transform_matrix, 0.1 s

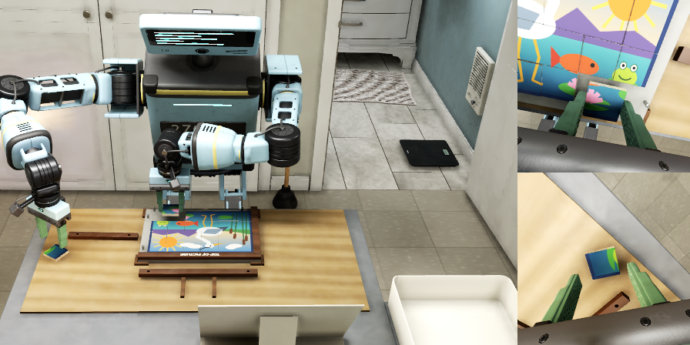R 511 -390 63, 0 0 -100, -58 -82 0, 63. L 362 -88 59, 0 -1 -100, 0 -100 1, 47. Base. Camera 1920 44 1173, -84 6 -54, 5 100 4
right matrix: 0.818 -0.575 -0.001 0.511 -0.575 -0.818 0.000 -0.390 -0.001 0.001 -1.000 0.063; gripper: 0.063
left matrix: 1.000 0.001 -0.002 0.362 0.001 -1.000 -0.006 -0.088 -0.002 0.006 -1.000 0.059; gripper: 0.047
base: 0.000 0.000 0.000

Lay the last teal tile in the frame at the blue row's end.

right matrix: 0.823 -0.568 -0.001 0.511 -0.568 -0.823 0.000 -0.388 -0.001 0.001 -1.000 0.047
left matrix: 1.000 0.001 -0.011 0.362 0.001 -1.000 0.003 -0.087 -0.011 -0.003 -1.000 0.047; gripper: 0.043
